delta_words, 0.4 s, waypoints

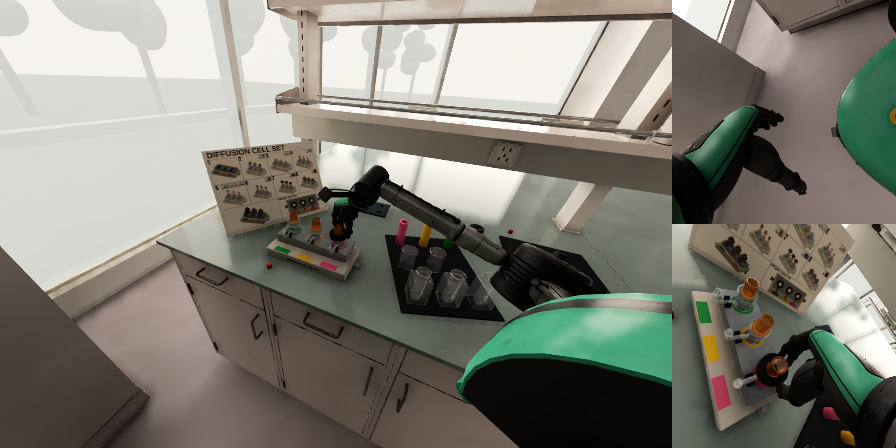R 37 380 552, -1 100 0, -34 0 94, 33, tips 6 23 123, 24 74 125, 6 67 124, -10 41 57, -21 40 52. L -313 923 -183, -7 98 -20, 47 -14 -87, 96, tips 15 12 123, 21 -106 124, 4 -106 125, -13 -107 122, -28 -104 102. Base. Head -32 28. Camera 1342, 3 54 84, 100 -5 0

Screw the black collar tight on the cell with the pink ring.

R left 3 up 1 near 1 ccw 2 close 12t517509499i498492498m500501500r499503498l500501499 L left 1 down 1 tipaway 0 B500500501
